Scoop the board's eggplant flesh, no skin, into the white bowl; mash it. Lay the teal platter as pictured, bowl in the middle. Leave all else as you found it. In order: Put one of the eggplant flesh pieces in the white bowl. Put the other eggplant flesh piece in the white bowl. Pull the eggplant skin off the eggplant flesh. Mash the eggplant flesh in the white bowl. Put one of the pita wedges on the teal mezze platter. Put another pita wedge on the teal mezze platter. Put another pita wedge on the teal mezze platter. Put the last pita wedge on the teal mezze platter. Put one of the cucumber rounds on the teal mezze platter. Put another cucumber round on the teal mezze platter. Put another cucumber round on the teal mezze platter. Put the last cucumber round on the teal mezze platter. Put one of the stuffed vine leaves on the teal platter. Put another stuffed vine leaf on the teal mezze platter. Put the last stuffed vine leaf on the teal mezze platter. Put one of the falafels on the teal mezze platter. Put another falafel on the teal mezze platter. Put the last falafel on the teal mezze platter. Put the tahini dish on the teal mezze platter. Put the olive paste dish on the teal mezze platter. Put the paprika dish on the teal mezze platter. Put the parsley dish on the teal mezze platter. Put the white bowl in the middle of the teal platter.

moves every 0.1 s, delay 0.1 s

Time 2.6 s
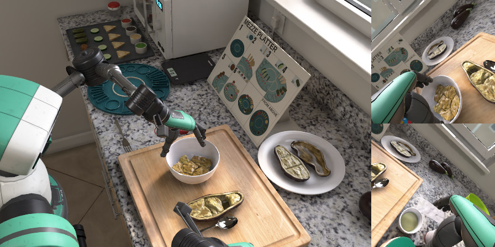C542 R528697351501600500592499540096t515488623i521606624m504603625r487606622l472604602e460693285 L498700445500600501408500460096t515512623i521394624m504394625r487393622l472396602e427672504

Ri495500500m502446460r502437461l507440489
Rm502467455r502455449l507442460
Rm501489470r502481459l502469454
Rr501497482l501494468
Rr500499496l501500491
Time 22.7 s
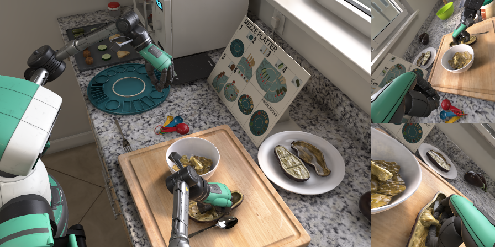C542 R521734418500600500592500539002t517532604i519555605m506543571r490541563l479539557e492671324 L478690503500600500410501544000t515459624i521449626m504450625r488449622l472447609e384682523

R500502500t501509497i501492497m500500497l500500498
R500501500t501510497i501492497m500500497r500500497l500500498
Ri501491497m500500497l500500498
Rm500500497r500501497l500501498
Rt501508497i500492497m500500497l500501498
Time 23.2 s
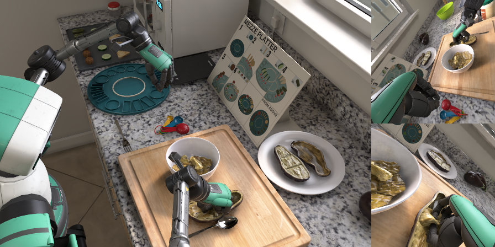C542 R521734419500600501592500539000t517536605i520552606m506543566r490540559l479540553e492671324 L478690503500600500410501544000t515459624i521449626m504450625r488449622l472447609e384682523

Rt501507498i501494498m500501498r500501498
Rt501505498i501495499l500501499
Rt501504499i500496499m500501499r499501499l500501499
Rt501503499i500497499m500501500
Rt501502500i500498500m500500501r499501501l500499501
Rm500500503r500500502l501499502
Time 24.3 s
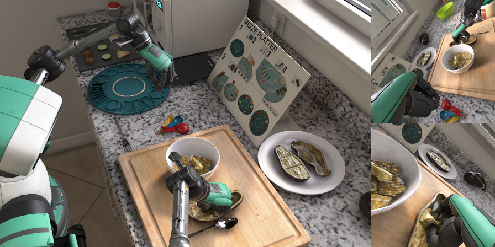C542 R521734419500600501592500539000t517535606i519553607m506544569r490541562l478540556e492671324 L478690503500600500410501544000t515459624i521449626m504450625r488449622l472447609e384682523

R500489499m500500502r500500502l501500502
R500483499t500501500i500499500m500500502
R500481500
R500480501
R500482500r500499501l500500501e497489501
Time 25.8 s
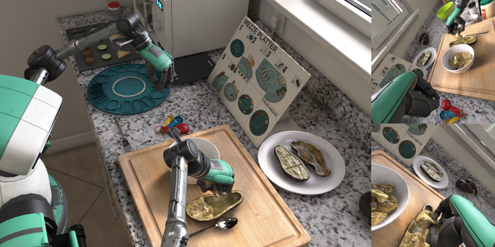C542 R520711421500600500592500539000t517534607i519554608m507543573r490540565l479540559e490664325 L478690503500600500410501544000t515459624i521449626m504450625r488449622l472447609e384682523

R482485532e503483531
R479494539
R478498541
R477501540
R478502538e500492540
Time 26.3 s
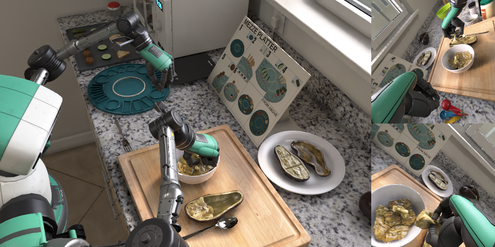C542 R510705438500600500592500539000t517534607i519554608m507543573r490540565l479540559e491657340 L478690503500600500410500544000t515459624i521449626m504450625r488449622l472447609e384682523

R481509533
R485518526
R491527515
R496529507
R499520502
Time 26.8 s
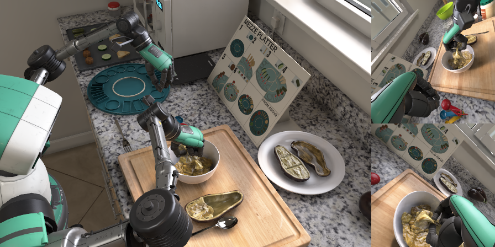C542 R502714451500600500592500539000t517534607i519554608m507543573r490540565l479540559e491657356 L478691503500600500410501544000t515459624i521449626m504450625r488449622l472447609e384682523

R499508501500500500500
hold
hold
hold
Rt500496500i499505500r500500501
Rt499488501i498516501m500500501l500499501
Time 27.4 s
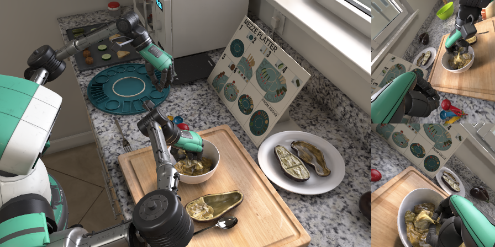C542 R502717451500600500592500539000t517534607i519554608m507543573r490540565l479540559e492659357 L478690503500600500410501544000t515459624i521449626m504450625r488449622l472447609e384682523

Rt498485501i497520500
Rt498487500i498516499
Rt499492500i499511499
Rt500496499
hold
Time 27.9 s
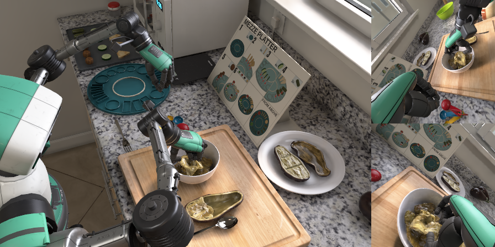C542 R502717451500600500592500539026t515518607i516575608m507543574r490540566l479539559e492659357 L478691503500600500410501544000t515459624i521449626m504450625r488449622l472447609e384682523

hold
hold
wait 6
R500497499
R501485495
R503475487e496489485
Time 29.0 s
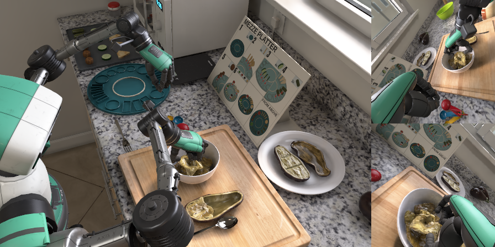C542 R502717451500600500592500539029t516516607i516578608m507543574r490540566l479539559e492659357 L478691503500600500410501544000t515459624i521449626m504450625r488449622l472447609e384682523

R508479471e497492469
R512492454e498500454
R515500445e497507445
R515502444e493509444
R515502444
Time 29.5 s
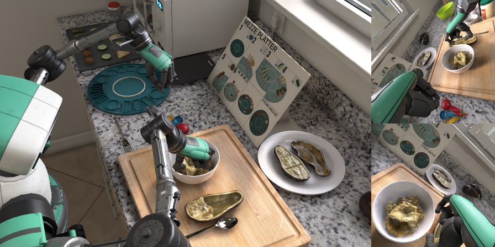C542 R507710435500600500592500539029t516516607i516578608m507543574r490540566l479539560e491658339 L478691503500600500410501544000t515459624i521449626m504450625r488449622l472447609e384682523

R513503448
R508502467
R503501488
hold
hold
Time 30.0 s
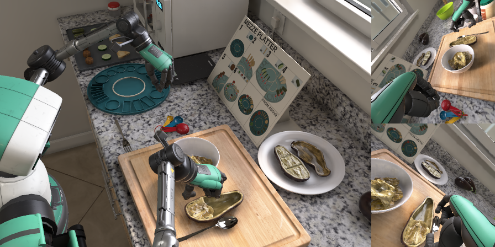C542 R513711415500600501592500539029t516516607i516578608m507543574r490540566l479539559e487663319 L478690502500600500410501544000t515459624i521449626m504450625r488449622l472447609e384682523

hold
hold
R500516499
R500533500500501500500e504509501
R500542501e505510503
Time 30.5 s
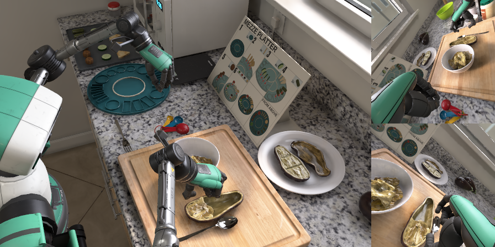C542 R513713415500600500592500539029t516516607i516578608m507543574r490540566l479539560e487664319 L478690503500600500410501544000t515459624i521449626m504450625r488449622l472447609e384682523

R500538501
R499530500
R499523500
R499518499
R500516500
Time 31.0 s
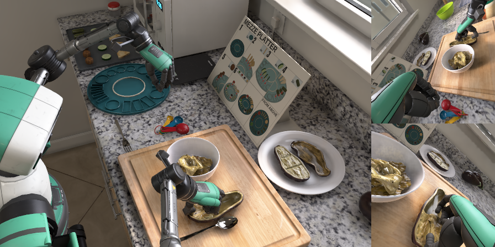C542 R513731415500600500592500538029t516516607i516578608m507543574r490540566l479539560e490669321 L478690503500600500410501544000t515459624i521449626m504450625r488449622l472447609e384682523

R500510500
hold
Rt501500500i500499499
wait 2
Rt501505500i500495501
hold
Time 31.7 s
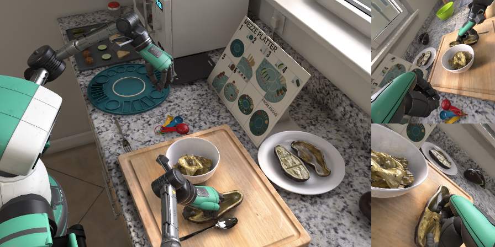C542 R513734415500600500592500538028t516517607i516577607m507543574r490540566l479539560e490671321 L478690503500600500410501544000t515459624i521449626m504450625r488449622l472447609e384682523

hold
Rt501500500i501495500
Ri501494499
hold
Ri500494500
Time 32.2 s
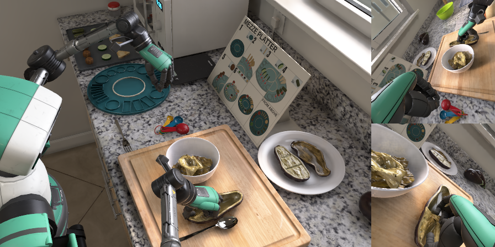C542 R513734415500600500592500538024t516518606i517571608m507543574r490540566l479539560e490671321 L478690503500600500410501544000t515459624i521449626m504450625r488449622l472447609e384682523

Ri500495500
Ri501495500
Ri501494500
hold
Ri501494500
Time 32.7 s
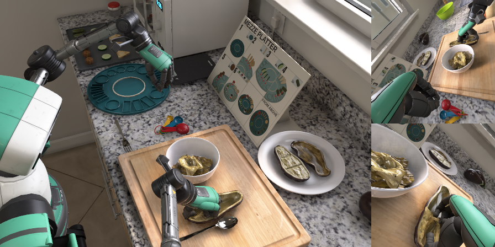C542 R513734415500600500592500538021t516517607i518564608m507543574r490540566l479539560e490671321 L478690503500600500410501544000t515459624i521449626m504450625r488449622l472447609e384682523

Ri501494499
Ri501494499
Rt500506499i500495497r500500499l500501499
Rt501512498i501492495m500500497r500500497l501500498
Rt501515496i502489493l501500497
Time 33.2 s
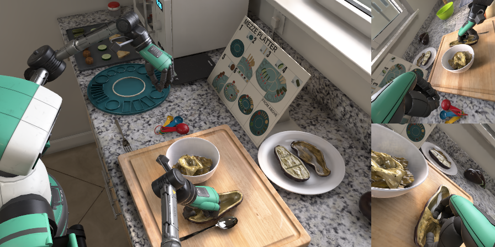C542 R513734415500600500592500538018t516518606i519558608m507543574r490540566l478539559e490671321 L478690503500600500410501544000t515459624i521449626m504450625r488449622l472447609e384682523

Rt501513497i502489495m500500497r500500497l501501497
Rt501511497i502490496m500500497r500500497l501501497
R502502500t501510498i501492498m500500497r500500497
Rt501510497i501491498m500500497r500500497l500500498
R502502500t501509496i501490497m500500497r500501497l500500498
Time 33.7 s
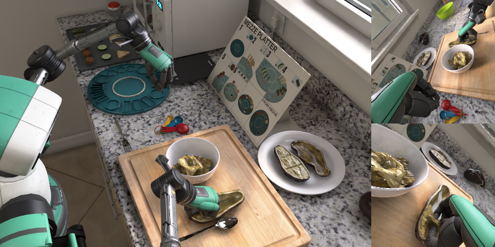C542 R513734415500600500592500538001t517531605i520550604m507543569r490540561l479540555e490671321 L478690503501600500410501544000t515459624i521449626m504450625r488449622l472447609e384682523

Rt501508496m500500497l500500498
R501502500t501506497m500500497r500501498l500501498
Rt501504498i501492497r500501498
Rt501503498i501493497m500501498
Rt501502499i501494498r500501499l500501499
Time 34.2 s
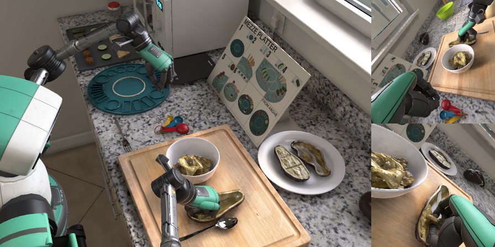C542 R513734415500600500592500538000t517534606i520550607m507543564r490541558l479541552e490671321 L478690503500600500410501544000t515459624i521449626m504450625r488449622l472447609e384682523

Rt500501499i501495498m500501501r499501500l500501500
Rt500500499m500500503r500501502l500500502
Ri500496498m500500504r500500503l501499503
Rm500500504r500499504l501498503
Rt501500500i500497499m500500504r500499503l501499503
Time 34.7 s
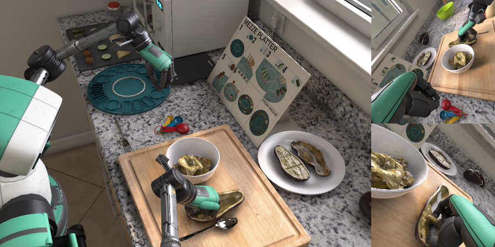C542 R513734415500600500592500538000t517533606i520550607m507544566r490542559l478541553e490671321 L478690503500600500410501544000t515459624i521449626m504450625r488449622l472447609e384682523

Rm500500504r500499503
Rl500500502
R500498499m499500503r500500502
R500491499r500500502l500499502
R500485500
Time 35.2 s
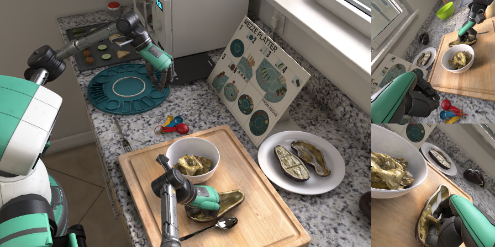C542 R513733415500600500592500538000t518533606i519550608m507544571r490541563l479540557e490671321 L478690503500600500410501544000t515459624i521449626m504450625r488449622l472447609e384682523

R500481500t500500499
R500481500m500500501r500500501e497491499
R500480500e497491500
R500485500e498494501
Rm500500501e499497501
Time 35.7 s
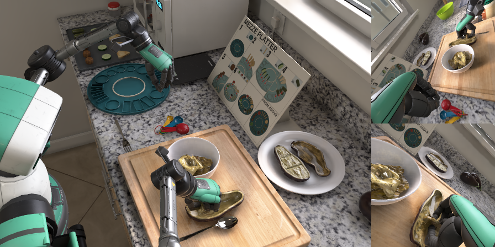C542 R513725415500600500592500538000t518532607i519549608m506543572r490541565l479539558e489667320 L478690503500600500410501544000t515459624i521449626m504450625r488449622l472447609e384682523

hold
hold
hold
hold
R499485502
R499471503
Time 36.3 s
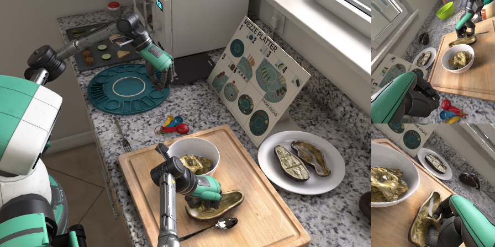C542 R513723415500600500592500538000t518532607i519549608m506543573r490541565l479539558e489667320 L478690503500600500410501544000t515459624i521449626m504450625r488449622l472447609e384682523

R498463506
R498465509
R497471518e501483518
R497480528e504483528
R496490536e506486534
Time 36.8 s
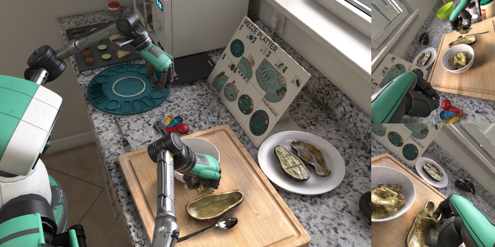C542 R512707421500600500592500538000t518532607i519549608m506543573r490541565l479539558e488660324 L478690503500600500410500544000t515459624i521449626m504450625r488449622l472447609e384682523

R495496539
R494499540
R495500540
R495501539
R495504537e500497538
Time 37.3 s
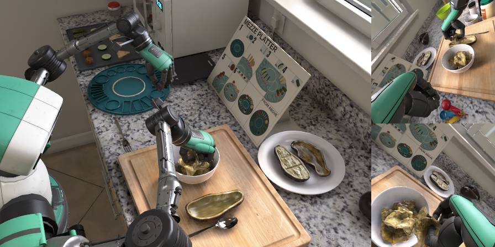C542 R509705441500600499592500538000t518532607i519549608m506543573r490541565l479539558e491656344 L478690503500600500410500544000t515459624i521449626m504450625r488449622l472447609e385682523

R495512530
R496520521
R498526511
R499526505
R499517501
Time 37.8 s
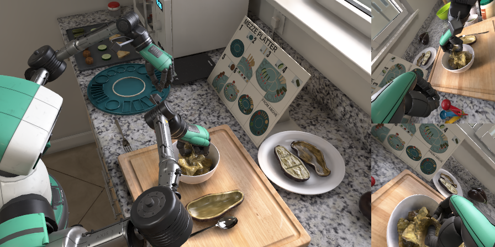C542 R506714453500600500592500538000t518532607i519549608m506543573r490541565l479539558e491658358 L478691503500600500410501544000t515459624i521449626m504450625r488449622l472447609e385682523

hold
R499500500
hold
Ri500498499
Rt499497500i499505500l500500501
Rt498490501i497518501m500500501r500500501
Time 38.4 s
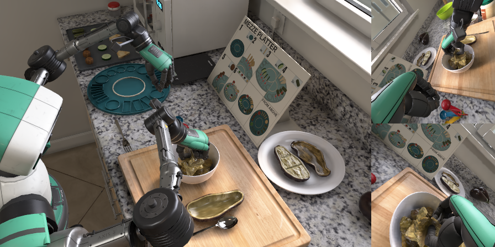C542 R506717453500600500592500538000t518532607i519549608m506543573r490541565l479539558e492660359 L478690503500600500410501544000t515459624i521449626m504450625r488449622l472447609e385682523

Rt498488501i497527501m500500502
Rt498489500i498521500
Rt499493500i499513499
hold
Rt500498500
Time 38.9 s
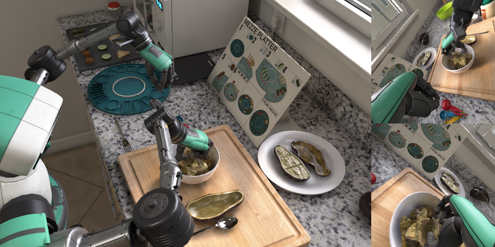C542 R506717453500600500592500538027t515517607i517576608m506543575r490541566l479539559e492660359 L478691503500600500410501544000t515459624i521449626m504450625r488449622l472447609e385682523

hold
hold
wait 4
R500497499
R501482495500499500500
R503467488500496500500e496488483 L501500497500501500500
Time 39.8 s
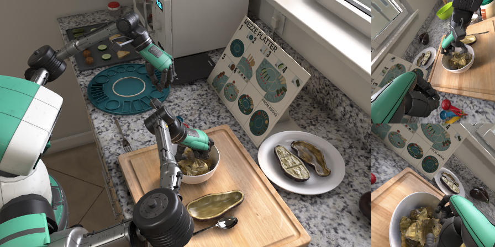C542 R506716453500600500592500538029t516516607i516578608m506543575r490541566l479539559e492659358 L478691503500600500410501544000t515459624i521449626m504450625r488449622l472447609e385682523

R507465471500490500500e497491463 L508502481500505499500
R510470456500485500500e497498445 L515504464499509499500
R513475447500482500500e495506437 L520506453499511499500
R514476447500482501500e491510439 L521506452499511498500
R513477448500482501500e488514443 L520507454498511497500
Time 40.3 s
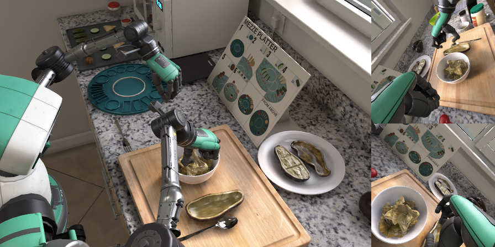C542 R511701434501600500582499558029t516516607i516578608m506543575r490541566l479539559e490657338 L485692488502600498416502555000t515459624i521449626m504450625r488449622l472447609e391682522

R512476449500482501500e485515448 L520507455498511497500
R512475448500482500500e483515454 L519506456498511498500
R513476447500482500500e482515460 L519507456498510498500
R514477447500481500500e483513468 L518509459499508498500
R513477448499481501500 L516513463499505499500
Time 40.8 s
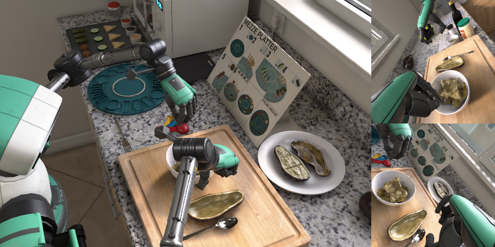C542 R519689408500600501559499581029t516516607i516578608m506543575r490541566l479539559e484665312 L496696466505600495428507569000t515459624i521449626m504450625r488449622l472447609e407683518

R512476448499482501500 L513515468499503499500
R512476448499482500500 L510516474
R513476448500482500500 L506510484
R513476448499481500500 L502504494
R513476448499481501500
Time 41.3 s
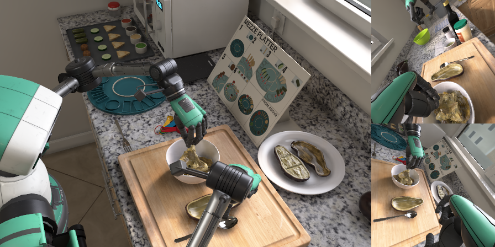C542 R526676381500600501530499595029t516516607i516578608m506543575r490541566l479539559e477670301 L502703453506600494431508572000t515459624i521449626m504450625r488449622l472447609e416686514

R511478452499483501500e500495502
R507486470499489500500e501494503
R503494488e500495502
hold
hold
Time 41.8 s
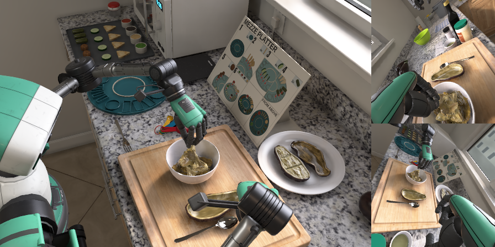C542 R531669365501600501511499599029t516516607i516578608m506543575r490541566l479539559e477669301 L502703453506600494431508572000t515459624i521449626m504450625r488449622l472447609e416686514

R500500501 L500515499
L500531497
L500540496e494514503
L500538497
L500534498t501492497i499508497m500504499r500504500l500504500
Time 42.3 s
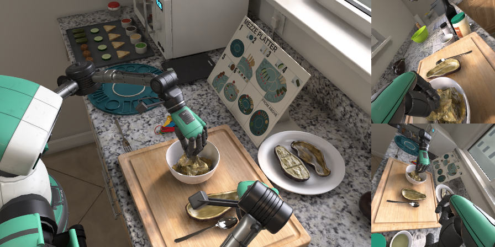C542 R531669365500600500511500599029t516516607i516578608m506543575r490541566l479539559e477669301 L502715452506600494431508572000t515459624i521449626m504450625r488449622l472447609e415690514

L500531498t502480492i498514495m500506498
L501528498t504471485i498520491m501509496
L501528499
L501522500
L500512500500499501500
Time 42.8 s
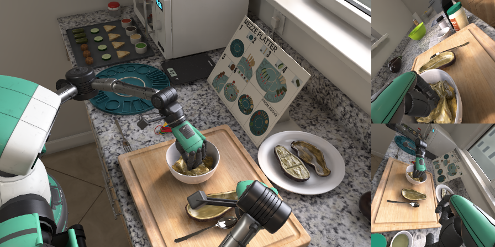C542 R530669365501600500511500599029t516516607i516578608m506543575r490541566l479539559e477668301 L503726451507600494431510572000t514456623i520450626m506452625r488454621l472451609e413696515

L501495499498497500500
L503481498495494496500
L508484495491489491500e489498506
L511497492489486488500m499508496
L509513492492490491500
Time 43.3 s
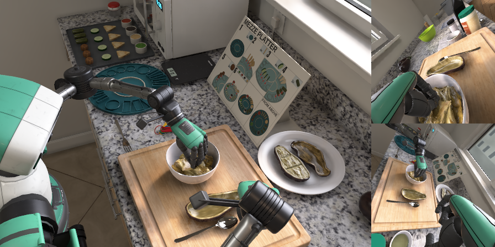C542 R531669365500600500511500599029t516516607i516578608m506543575r490541566l479539559e477669301 L506722449516598487425521562000t514456623i521450626m506452625r488453622l472451609e411695516

L507521493
L505517497i498519491
L502509499500501501500
L497494502500504501500
L492481505499510502500
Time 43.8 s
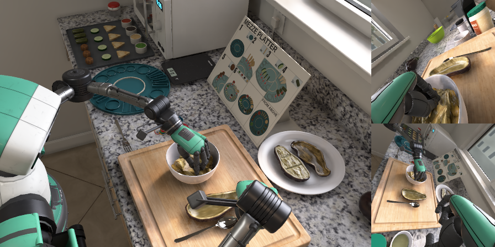C542 R530669365501600500511500599029t516516607i516578608m506543575r490541566l479539559e477668301 L508726447524596483423529557000t514455623i522451625m504454624r488453622l472451609e409699516

L490480504499522504500
L489487502498532504500
L490500497497534504500
L493510494497528503500
L496519493499516502500t502488495i498508496m500501498r500496500l500496500
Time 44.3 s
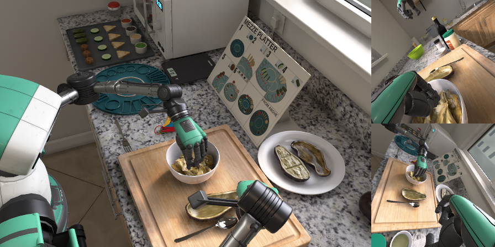C542 R530669365501600500511500599029t516516607i516578608m506543575r490541566l479539559e477668301 L502721447508596473453528584000t514455623i522451625m504453625r488453622l472451609e413700514

L499521493500506501500t501493497i499505498m500500499
L500514496t501494497i499507497m500502499r500501500l500499500
L499506499t503485493i498514494m500505498l500503500
L498490504501500503500t504474487i496520491m501508496e502491502
L495478509502501507500e505483501
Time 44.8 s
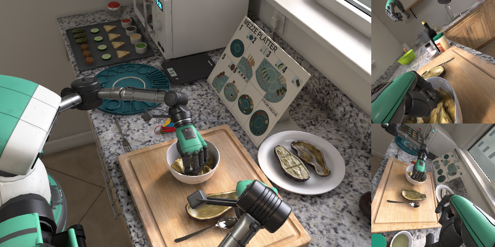C542 R530669365501600500511500599029t516516607i516578608m506543575r490541566l479539559e477668301 L501726445505596472460528588000t514455622i524451625m504452624r488453621l472450609e417704511

L491483508505502513500i495516492
L487499504506503516500
L489515499505502512500
L493521497
L497515497
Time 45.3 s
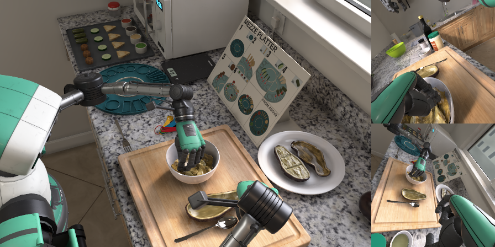C542 R530669365500600500511500599029t516516607i516578608m506543575r490541566l479539559e477668301 L496725448485597479459514590000t514452622i523453625m505451625r488454622l472451609e420698510

L499506500500499501500m500509496
L501492503502495502500
L503479506505490504500
L503478506509480506500
L501486503513471508500e495473507
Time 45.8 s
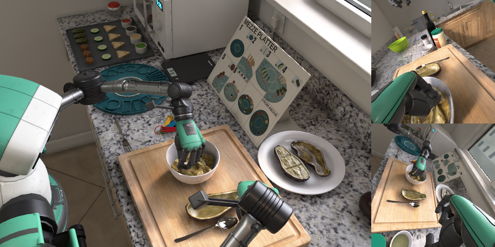C542 R531669365500600500511500599029t516516607i516578608m506543575r490541566l479539559e477668301 L497721449484597481450508586000t513452621i523453624m504451625r488454622l472451609e420697511

L499494502516466510500
L498498502516466510500
L497505501513470508500t503491496i498505497m501503497r500495500l500496500
L496513500511476506500t502497498i499502499m500501499
L494519500506486504500t501498498i499502499r500496500
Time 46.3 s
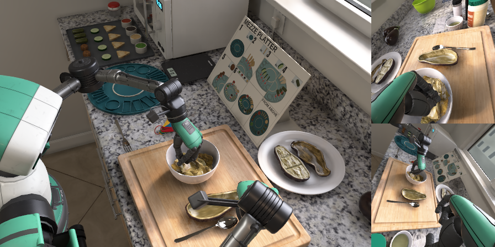C542 R531669365500600500511500599029t516516607i516578608m506543575r490541566l479539559e477669301 L496721451474596494413480545000t514452622i523452625m504450625r488452621l472450609e419685512

L493521499t500504500i499500500m499500500
L495515500t501499499i499506498m500503499r500503500l500503500
L497508500500500500500t503487494i498512495m501505498
Lt504476488i497517492m501508497
Lt504477489
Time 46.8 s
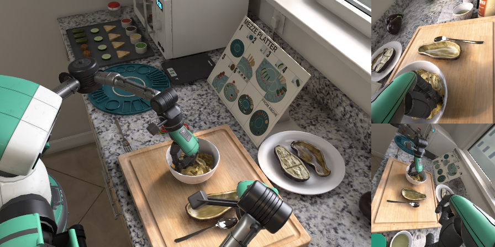C542 R531669365500600500511500599029t516516607i516578608m506543575r490541566l479539559e477669301 L494727450473596495410477536000t514452621i524454624m503452624r488454620l472450609e418686513

Lt505478489i495514493
Li498515492m502508496
L500501501500501501500
L504487504502505500500
L508475507505511499500i498515493e509485493
L506482511509518498500m503508496
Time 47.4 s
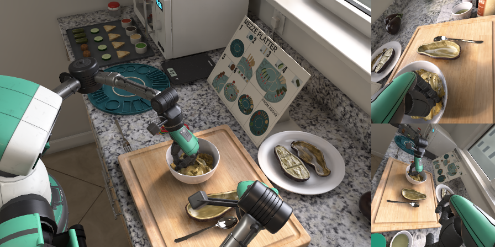C542 R530669365500600500511500599029t516516607i516578608m506543575r490541566l479539559e477669301 L494725451473596497411476538000t512451621i521454624m502452625r488454621l472451609e419686512

L501501513511522498500
L496518512508516498500t506479489
L495523508
L496517504
L499504501500500500500
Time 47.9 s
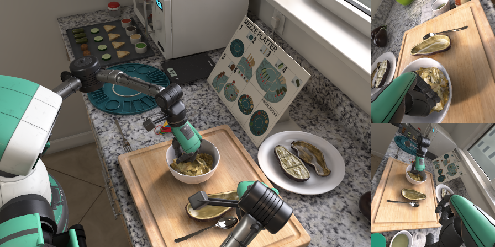C542 R531669365500600500511500599029t516516607i516578608m506543575r490541566l479539559e477669301 L495726457477596517423472557000t513451621i521454624m504451625r488453621l472451609e420684512

L503490498501503500500
L507477497501508499500
L510477500502519496500
L509488505503529494500e505496496
L506504508503528495500
